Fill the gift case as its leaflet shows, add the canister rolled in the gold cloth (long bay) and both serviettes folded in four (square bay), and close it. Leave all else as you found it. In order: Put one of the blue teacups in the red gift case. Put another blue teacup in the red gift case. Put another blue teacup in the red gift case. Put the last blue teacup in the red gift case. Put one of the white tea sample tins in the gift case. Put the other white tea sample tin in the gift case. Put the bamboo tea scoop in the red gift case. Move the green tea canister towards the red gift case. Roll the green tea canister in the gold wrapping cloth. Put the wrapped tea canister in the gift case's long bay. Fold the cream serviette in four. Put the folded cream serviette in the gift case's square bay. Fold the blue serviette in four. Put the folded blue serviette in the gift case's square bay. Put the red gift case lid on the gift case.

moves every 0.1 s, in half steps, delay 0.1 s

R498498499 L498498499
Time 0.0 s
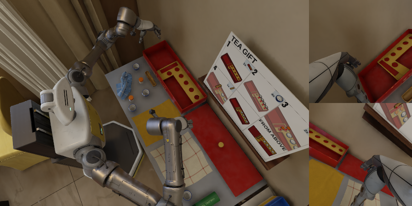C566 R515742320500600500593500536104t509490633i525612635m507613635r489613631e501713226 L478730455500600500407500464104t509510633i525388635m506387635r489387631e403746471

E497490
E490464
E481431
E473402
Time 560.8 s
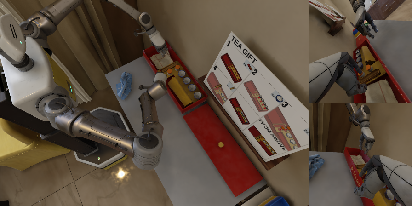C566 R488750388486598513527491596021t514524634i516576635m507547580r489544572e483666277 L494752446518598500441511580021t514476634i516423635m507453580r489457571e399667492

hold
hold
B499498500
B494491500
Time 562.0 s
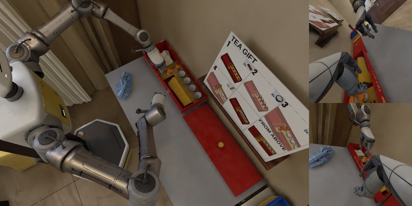C566 R486750355486598514527491596021t514524634i516577635m507547580r489544572e481666247 L492751412517599500441510580021t514476634i516423635m507453580r489457571e397667461

hold
hold
hold
hold
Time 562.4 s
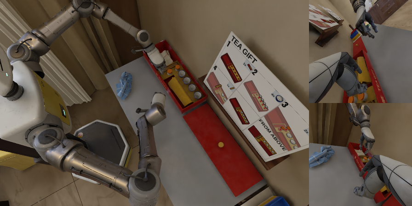C566 R486750357486598513527492596021t514524634i516577635m507547580r489544572e481666245 L492752414517599499440511580021t514476634i516423635m507453580r489457571e397667459

hold
hold
hold
hold
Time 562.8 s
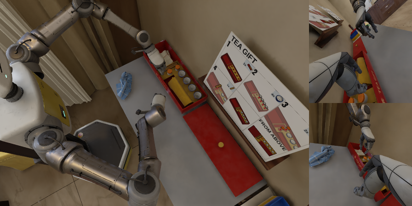C566 R486750355486598513527491596021t514524634i516577635m507547580r489544572e480666244 L492752412517599500441511580021t514476634i516423635m507453580r489457571e397667459

hold
R497498496501502503500 L481498494499496502500t499503500i500497500
R498498492502504505500 L462498490500492504500i500496500
R497498489501508507500 L442498486501490507500i500497500
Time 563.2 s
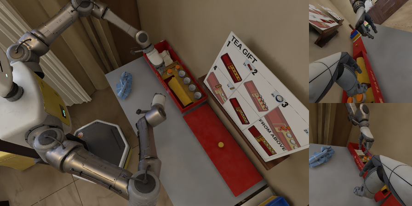C566 R486750355484598514529491595021t514524634i516577635m507547580r489544572e480666244 L489752412516599500438510578024t514478634i516421635m507453580r489457571e395665460

R498498487502510508500 L427500482500488509500
R498500487501510510500 L422502479499484511500t500501500
R499500486501510510500 L422502479498484512500
R499500486501510510500 L425504478498486512500
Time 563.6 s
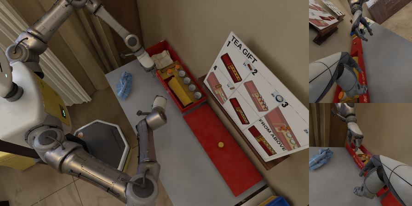C566 R486750353478596516535493593021t514524634i516577635m507547580r489544572e479667241 L475752408510600501431506572026t514479634i516420635m507453580r489457571e391657462

R498498487501510510500 L426506477499486511500
R497498489502510513500 L426506477499486511500
R497500489502510513500 L426508477500486509500
R497500489503512511500 L424512476499486506500
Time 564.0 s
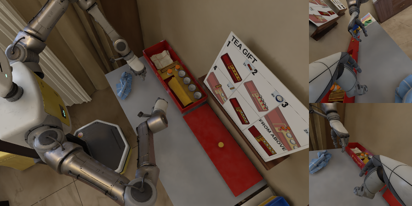C566 R486750350472594519543495590021t514524634i516577635m507547580r489544572e478666239 L459754403502600500423502563026t514479634i516420635m507453580r489457571e388648462

R497498489502514513500 L423518473501486503500
R496498491504514514500 L423524473502486501500
R496500491504512514500 L426530472500486500500e512510495
R497500489504512514500 L432536473499488502500e516522495
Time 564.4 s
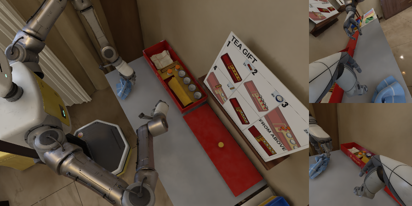C566 R485750348465590525552497585021t514524634i516577635m507547580r489544572e476668235 L442758398501600500416500554026t514479634i516420635m507453580r489457571e388645461

R497500489504514514500 L439542475499488502500e510544506
R495500488507514513500 L445550476500490500500e502568517
R493500487507516513500 L453552478500494500500e495582520
R494500490508514511500 L465548485e488578521
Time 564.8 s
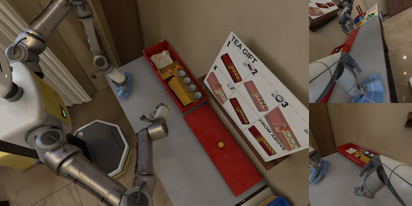C566 R485750346458585532560500580021t514524634i516577635m507547580r489544572e474670231 L430768392500600500412500547026t514479634i516420635m507453580r489457571e389654463

R497500494505510507500 L478538490500498500500e485566519
R497500496503504504500 L487522495e489540512
hold
hold
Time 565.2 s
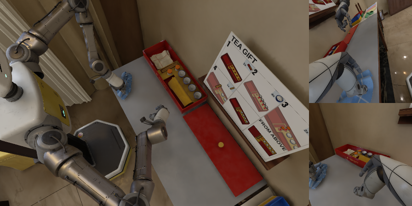C566 R484750344456582537565500576021t514524634i516577635m507547580r489544572e471673228 L426775390500600500411500546026t514479634i516420635m507453580r489457571e387667466

hold
hold
hold
R496498503 L500500500
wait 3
